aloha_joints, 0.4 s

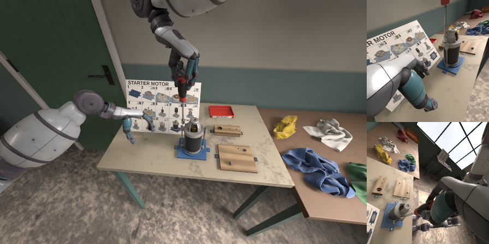R joints 149 2 -123 77 139 -113 172, 647 52 380, -18 5 -98, -46 -89 4, 11, tips 25 37 153, 25 82 155, 9 55 79. L joints 49 56 -22 116 80 -70 5, 619 244 126, -18 -25 -95, -81 58 0, 84, tips 22 -6 153, 33 -110 155, 9 -110 154. Torso joints 466. Base. Camera 207 7 610, 72 7 -69, 9 -100 0
[0.857, 0.984, -0.391, 2.016, 1.392, -1.224, 0.093, 0.71, 0.022, -0.006, 0.153, 0.033, -0.110, 0.155, 0.009, -0.110, 0.154, 2.603, 0.028, -2.148, 1.341, 2.422, -1.969, 3.002, 0.10, 0.025, 0.037, 0.153, 0.025, 0.082, 0.155, 0.009, 0.055, 0.079, 0.466, 0.000, 0.000, 0.000]

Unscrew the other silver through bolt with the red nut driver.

[0.858, 0.984, -0.390, 2.017, 1.393, -1.224, 0.093, 0.71, 0.022, -0.005, 0.153, 0.034, -0.110, 0.155, 0.009, -0.111, 0.154, 2.620, 0.019, -2.178, 1.332, 2.460, -1.956, 3.006, 0.00, 0.029, 0.078, 0.134, 0.031, 0.040, 0.135, 0.009, 0.055, 0.079, 0.466, 0.000, 0.000, 0.000]
